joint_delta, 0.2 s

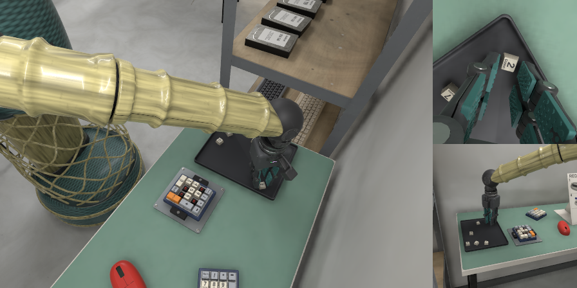R joints 113 13 44 74 127 62 96, 898 -51 30, 0 0 -100, -82 -57 0, 24. Torso joints 540. Camera 905 -425 658, -21 55 -81, 92 39 3

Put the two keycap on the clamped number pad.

R500501501501500497500477
